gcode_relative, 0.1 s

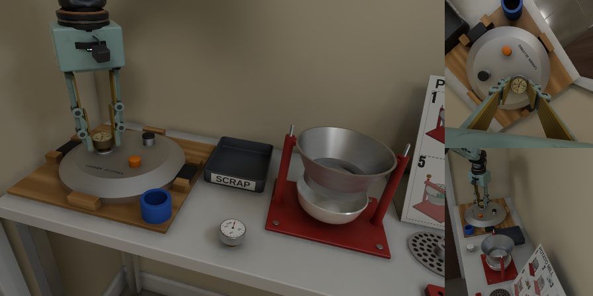R 830 -542 72, 0 0 -100, 70 71 0, 45. Camera 421 -17 425, 21 -84 -51, -96 -27 6

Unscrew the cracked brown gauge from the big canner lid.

G91 G1 X0.0 Y0.0 Z0.0 A0.0 B0.0 C0.0 S58.0
